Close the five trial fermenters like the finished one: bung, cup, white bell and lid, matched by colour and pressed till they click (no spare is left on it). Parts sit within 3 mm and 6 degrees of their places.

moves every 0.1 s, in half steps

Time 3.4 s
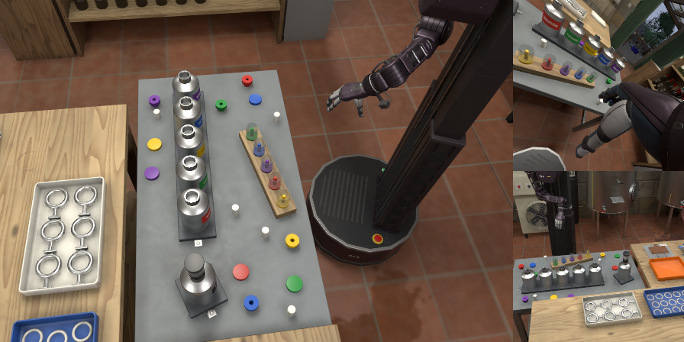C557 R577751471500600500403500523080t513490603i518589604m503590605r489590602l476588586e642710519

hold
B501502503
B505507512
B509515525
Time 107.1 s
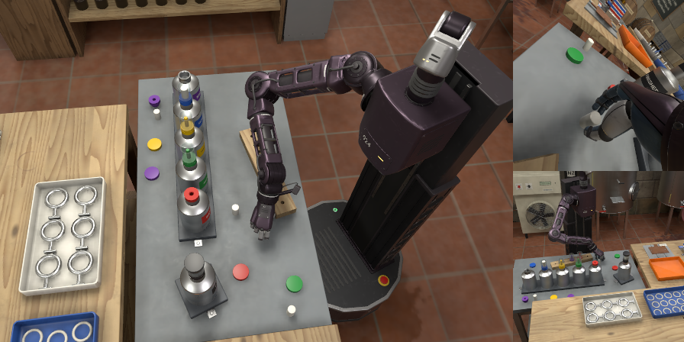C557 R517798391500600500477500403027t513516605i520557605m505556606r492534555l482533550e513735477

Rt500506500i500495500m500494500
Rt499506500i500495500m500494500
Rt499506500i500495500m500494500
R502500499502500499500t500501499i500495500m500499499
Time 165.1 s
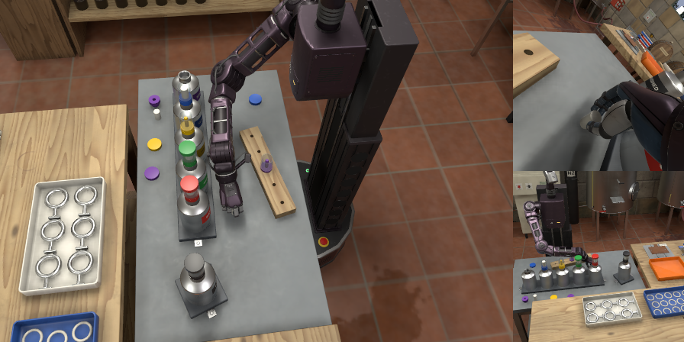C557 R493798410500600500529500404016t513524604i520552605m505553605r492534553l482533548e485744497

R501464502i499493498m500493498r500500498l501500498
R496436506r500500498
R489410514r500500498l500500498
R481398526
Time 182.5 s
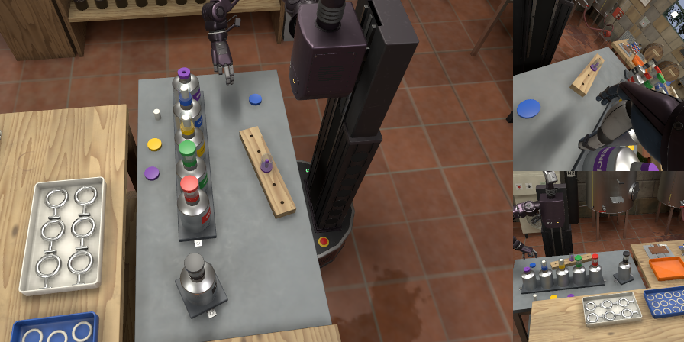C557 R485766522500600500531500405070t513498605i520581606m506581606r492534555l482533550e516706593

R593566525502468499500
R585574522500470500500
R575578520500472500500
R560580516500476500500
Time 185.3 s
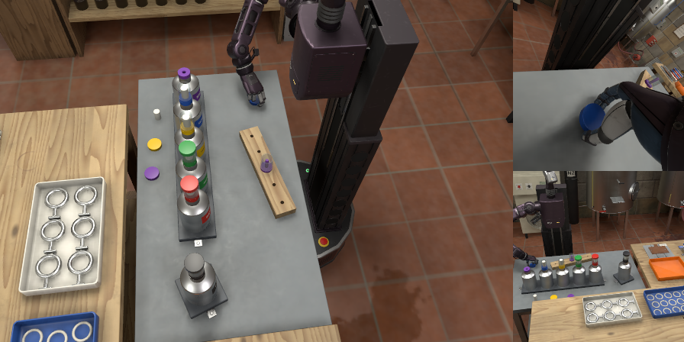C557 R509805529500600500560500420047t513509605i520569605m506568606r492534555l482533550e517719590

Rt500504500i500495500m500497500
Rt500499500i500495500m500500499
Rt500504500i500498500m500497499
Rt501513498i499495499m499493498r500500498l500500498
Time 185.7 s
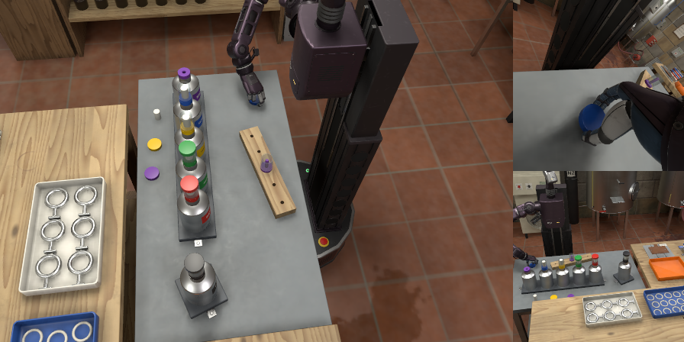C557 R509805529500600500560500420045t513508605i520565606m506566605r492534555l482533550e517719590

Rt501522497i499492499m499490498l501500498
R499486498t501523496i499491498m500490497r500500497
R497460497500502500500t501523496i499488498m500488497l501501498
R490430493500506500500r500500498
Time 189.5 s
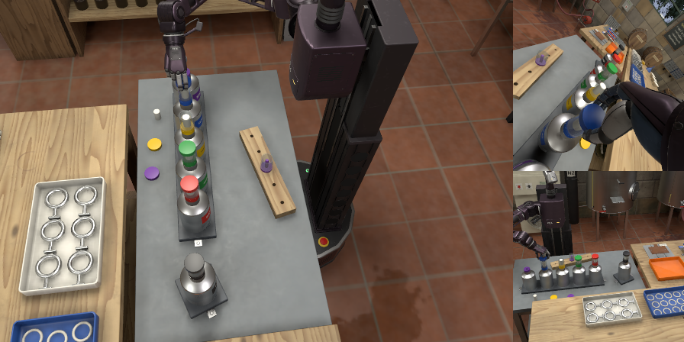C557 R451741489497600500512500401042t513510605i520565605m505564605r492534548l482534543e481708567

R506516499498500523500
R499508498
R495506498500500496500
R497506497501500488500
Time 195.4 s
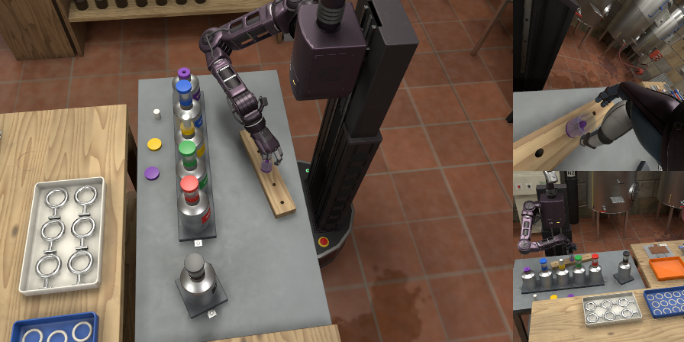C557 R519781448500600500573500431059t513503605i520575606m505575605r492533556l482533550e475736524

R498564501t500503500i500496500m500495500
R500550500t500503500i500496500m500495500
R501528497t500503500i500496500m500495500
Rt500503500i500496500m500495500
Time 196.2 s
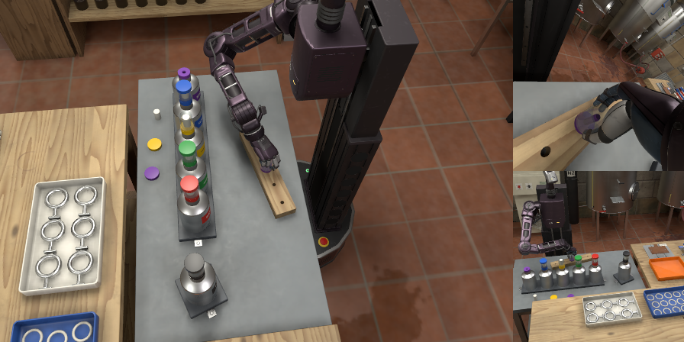C557 R518790449500600500573500431040t513510605i520564606m505563605r492533556l482533550e478740525

Rt500504500i500494500m500495500
Rt500504500i500494500m500497500
Rt500499500i500494500m500500499
Rt500504499i499498499m500497499
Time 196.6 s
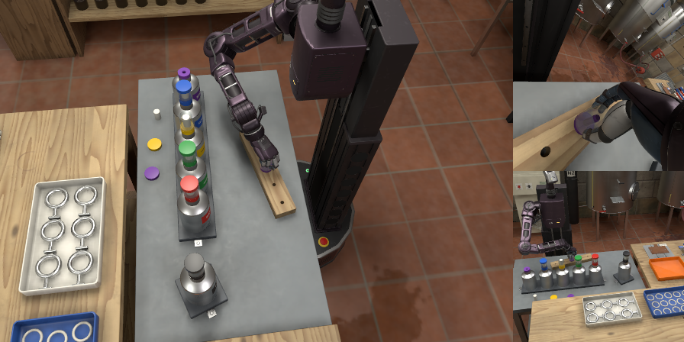C557 R518790449500600500573500431037t513510605i521560606m505561605r492533556l482533550e478740525

Rt500511498i499496498m500495498r500501498l500500499
Rt501514498m500494499r500500497l500500498
Rt501512499i499495499
Rr500500498l500500498
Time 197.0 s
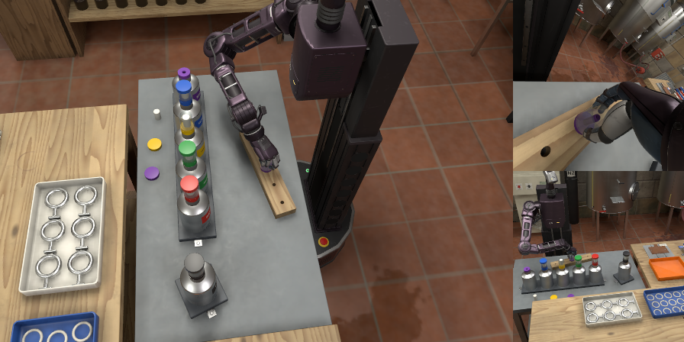C557 R518790449500600500573500431035t513512604i520560605m505560605r492533553l482533548e478740525

Ri499494499m500494498r500500498l500500498
Rt500512498m500493498r500500498
Rr500500498l500500498
Rt500513498r500500498
Ri500493499r500500498l500501498
R500484500r500501498
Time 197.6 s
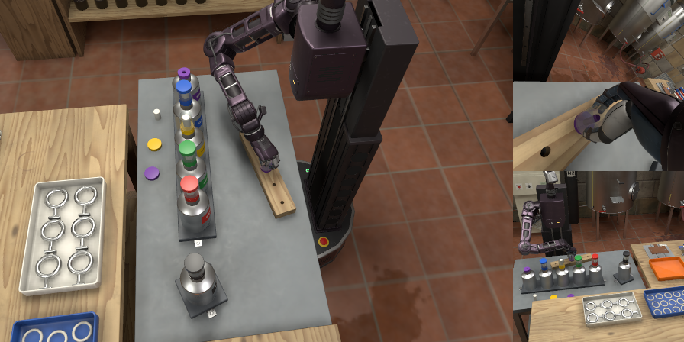C557 R518790449500600500573500431035t513512604i520560605m505560605r492533550l482534545e478740525

R500454500t500514498m500493498l500501498
R491432509500502500500
R475428523500508500500r499501499l500501499
R458436542500514500500t501516497i498492498m500492497
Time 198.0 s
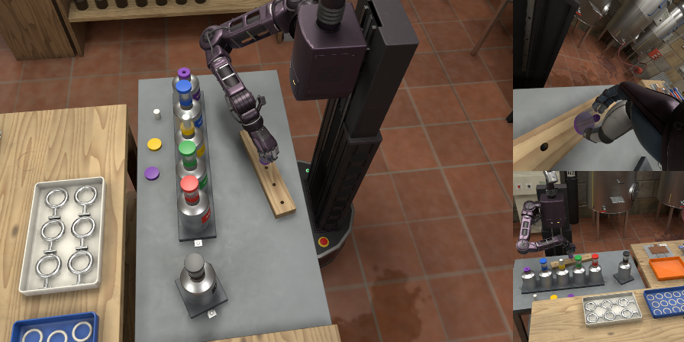C557 R516779451500600500571500430034t513512604i521560605m505560605r492535548l482535543e475734527

R445440556500518500500
R436444563500522500500r500501499
R435448563500524500500
R435452563502526499500
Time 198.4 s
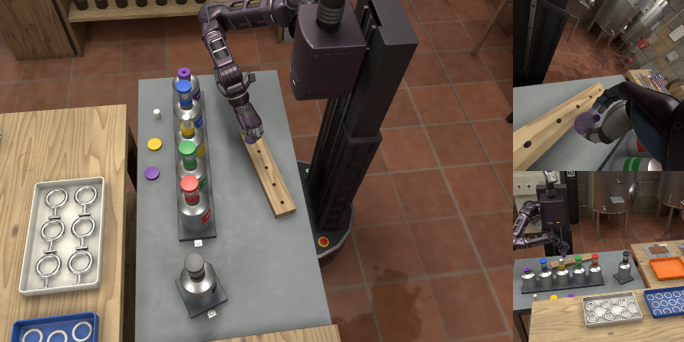C557 R503767463500600499560499420034t513512604i520559605m505560605r492536547l482535543e474725545

R434454566502526499500
R430456568502528499500
R430458568500528500500
R430460568500530500500
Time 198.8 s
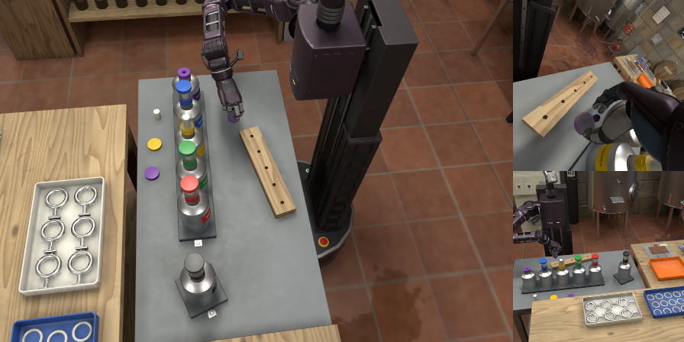C557 R489758477500600499543499410034t513512604i520559605m505560605r492536547l482535543e480715563

R430460568501530502500
R430462568503528501500
R428464569502528499500
R428466569500528500500
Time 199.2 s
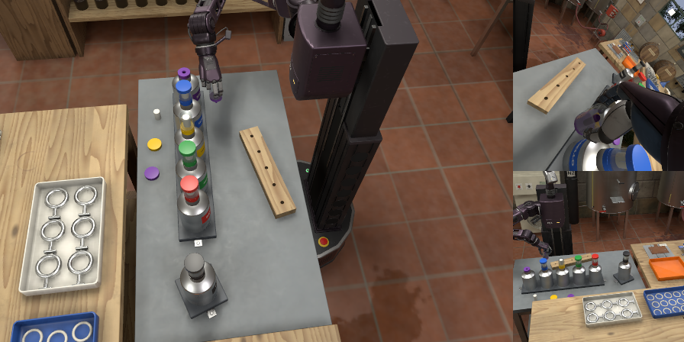C557 R474750492500600500523500403034t513512604i520559605m505560605r492536547l482535543e488708576

R429468570500526500500e537472538
R427470571501526502500e531472530
R427474571503524501500
R430476568502520499500
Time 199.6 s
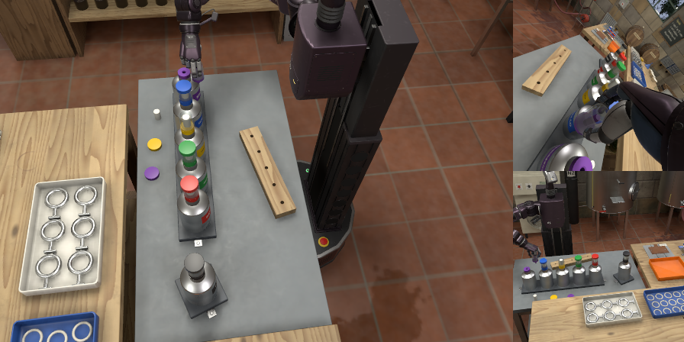C557 R459744507500600500505500400034t513512604i520559605m505560605r492536547l482535543e495703582

R437482560500516500500
R449490548501514502500
R465498534503510501500
R480500518
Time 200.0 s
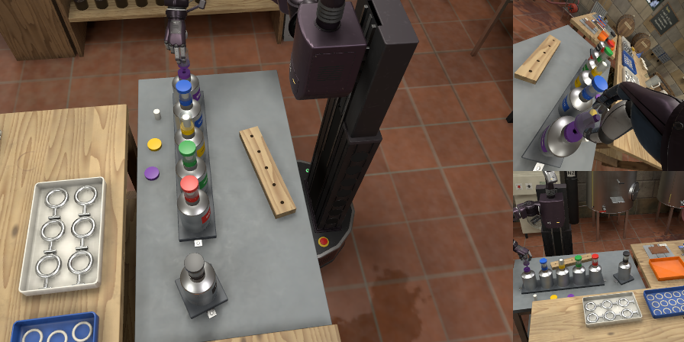C557 R448741517500600500495500400034t513512604i520559605m505560605r492536547l482535543e496702583

hold
R500500500
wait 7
R503498497
hold
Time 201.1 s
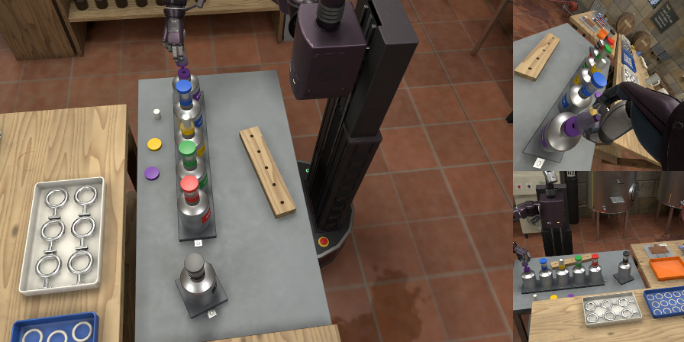C557 R447741518500600500495500400034t513512604i520559605m505560605r492536547l482535543e496702583

hold
hold
R504510494t502528493i499487497m499487495r500500501
R506522493t504541484i498480493m499480491l500499501
R504526494t505545481i497478492m499478490
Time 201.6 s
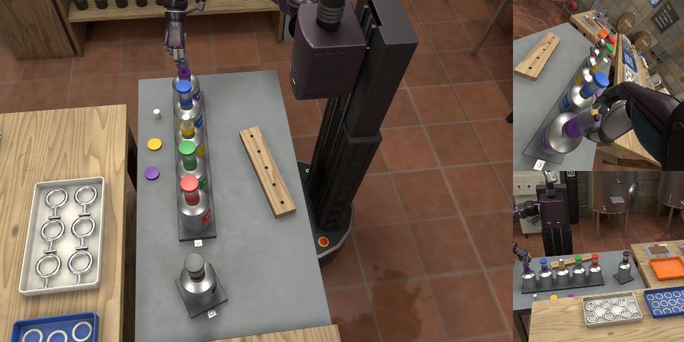C557 R447744518500600500495500400032t513514604i520559605m504559605r492536548l482535543e496703583

R503524497t505545480i497476492m500477490r500500499
R501528497i497476491m501477489l500501499
R502532499498500501500
R501536497t503545479m503478490
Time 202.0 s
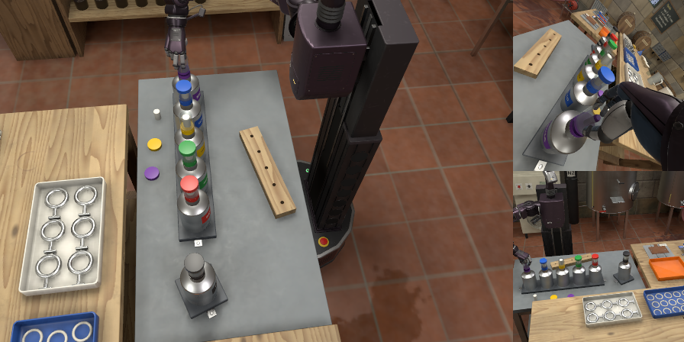C557 R447750518500600500495500400031t516514604i518559605m499557604r492536547l481535543e496705583

R501536497
R501532497
R504536498
R504536500
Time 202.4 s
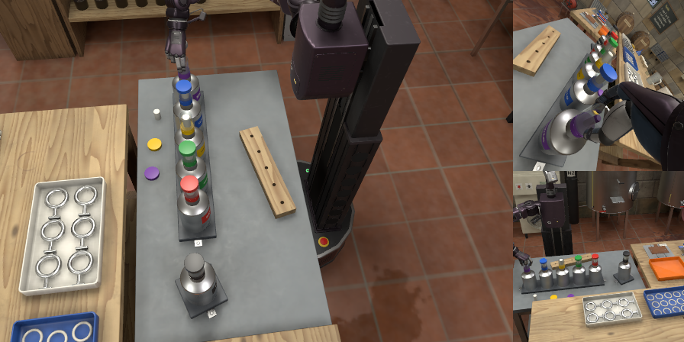C557 R447752517498600499494499400033t511511604i520556604m509557604r492536547l481536543e496707583

hold
hold
hold
R501512502t503527494i499489497m497489497
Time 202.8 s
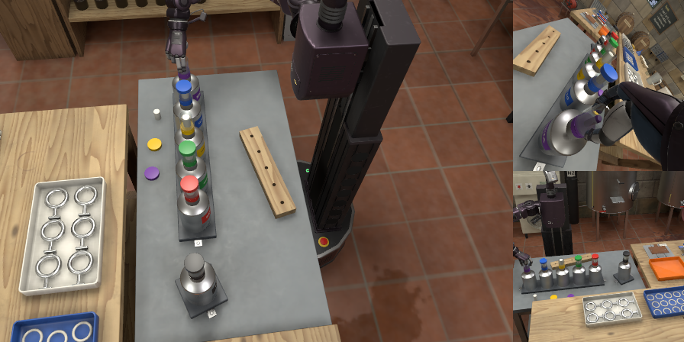C557 R447752517498600499494499400033t510511604i520556604m509557604r492536547l481536543e497707583

R501496502t501500500i500500501m500499500
R500496500t501497500i500502500m501501500
R502498499t500496500i499504500m502503500
Rt500493499i499510500m501510500r500500501l500500501
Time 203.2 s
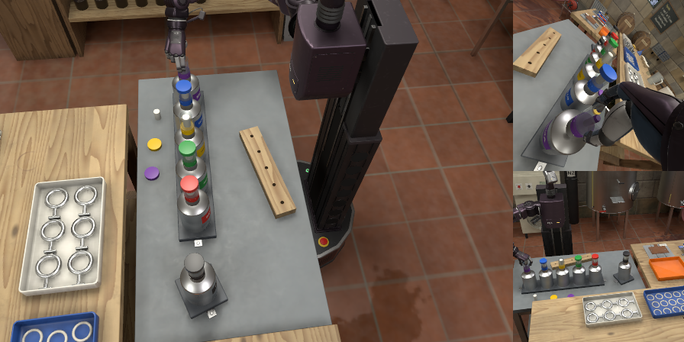C557 R447752517500600499494499400040t511507604i520560605m509560604r492536547l481536543e497707583

Rt501492500i499517500m500517500r500499505l501498504
Rt502496500i500513500m497514500r500499504l500499503
R501498497t502500500i500506500m498507500l501498504
R501478497t501503501m497501501r500498503l500500503e498488501
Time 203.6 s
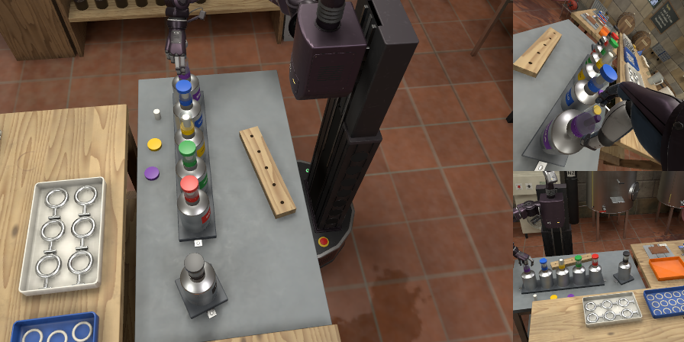C557 R447751518500600499495499400059t512503604i520574605m507575604r492535551l482533547e497706583

R501444497l500500501e496472502
R502426499r500499503l500500501
R502434499t500501500l500500501
R502454499m500499500r500501502l501499502
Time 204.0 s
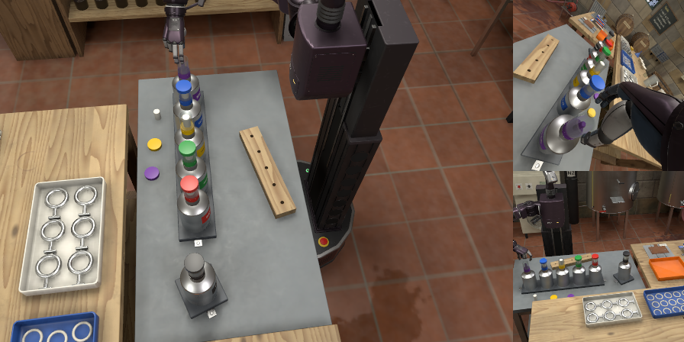C557 R447738518500600499495499400057t512505605i520574605m505575605r492533554l482534549e496701583

R501470497
R501482497
hold
hold
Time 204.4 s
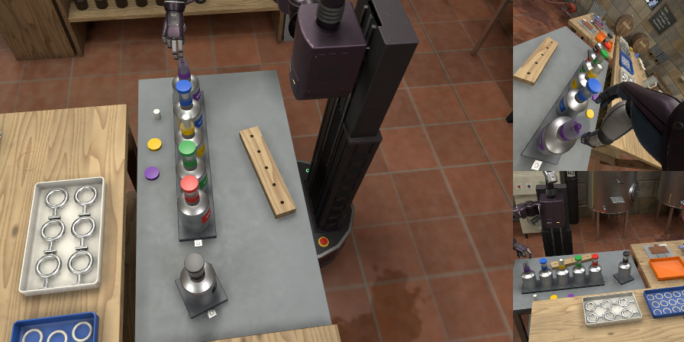C557 R447735518500600499495499400056t513505605i520574605m505574605r492534555l482533550e496700583

hold
R501496497
R501482497e500484500
R501466497e500466500
R501450497e500454500
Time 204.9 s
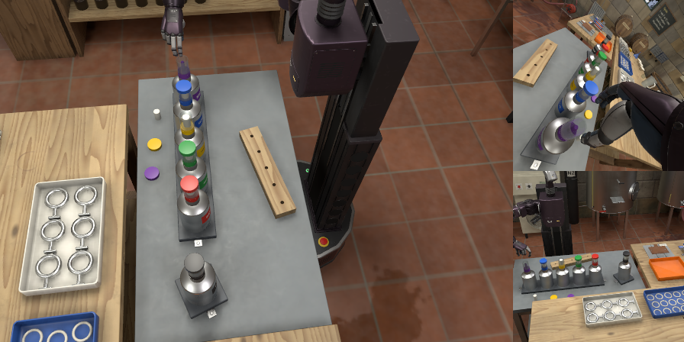C557 R447730517500600499495499400056t513505605i520574605m505574605r492534555l482533550e496697583

R502444499e500452500
R502448499e500452500
R502454499e500452500
R501458497e500456500
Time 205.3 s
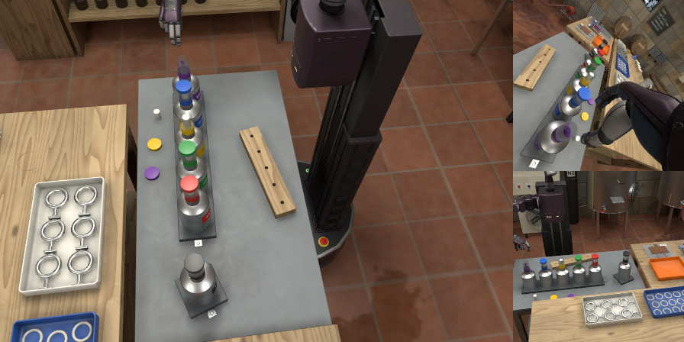C557 R447720518500600499495499400056t513505605i520574605m505574605r492534555l482533550e495687583

R501464497e503460501
R503480497e503474501
hold
hold
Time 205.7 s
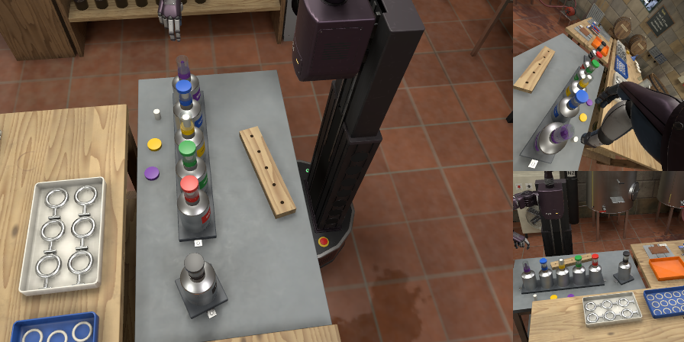C557 R447716517500600499495499400056t513505605i520574605m505574605r492534555l482533550e496681583

hold
hold
hold
B501501503
B506503513
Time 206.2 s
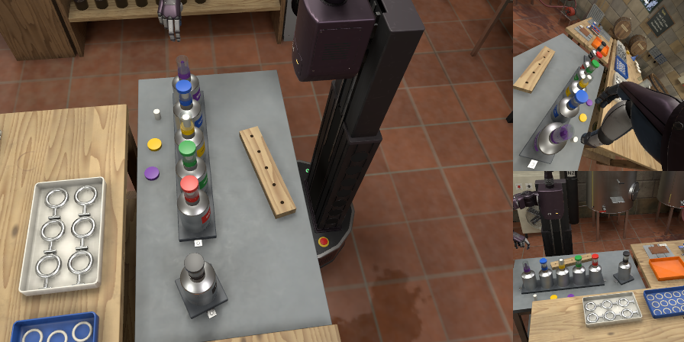C557 R447716517500600499495499400056t513505605i520574605m505574605r492534555l482533550e495681583

B514507530
B522512546
B527515558
B529517564
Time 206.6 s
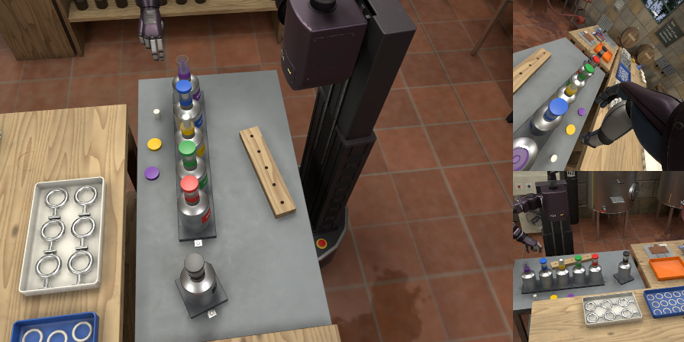C557 R434716492500600499510499401056t513505605i520574605m505574605r492534555l482533550e475681567

B529517565
B528516561
R505498502 B523513551
B517510537
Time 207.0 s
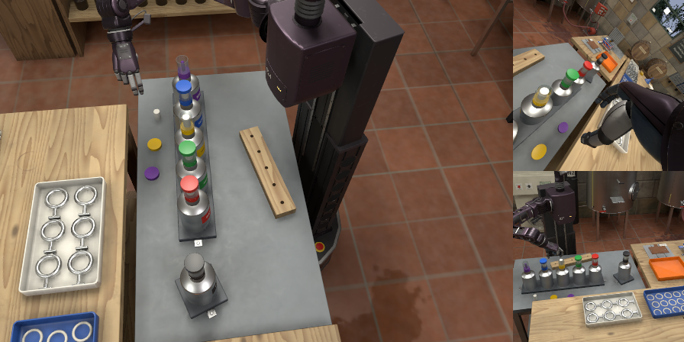C557 R424717461500600500527500404056t513505605i520574605m505574605r492534555l482533550e451681541

B509505521
hold
hold
hold
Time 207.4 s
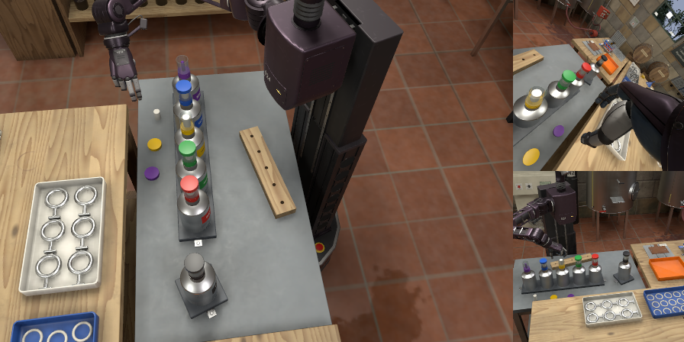C557 R424716459500600499529499404056t513505605i520574605m505574605r492534555l482533550e447681536

hold
hold
hold
hold
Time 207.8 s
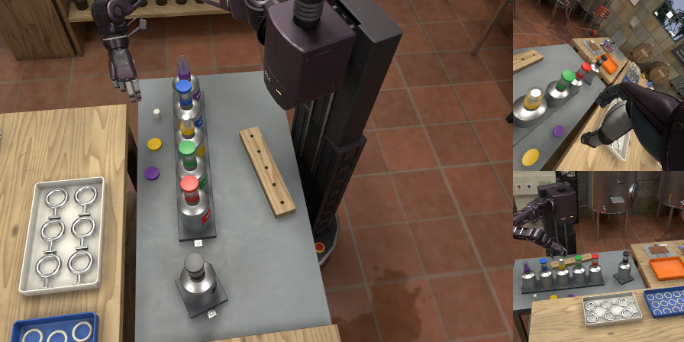C557 R423717458500600499529499404056t513505605i520574605m505574605r492534555l482533550e447681536

hold
hold
hold
R500506520
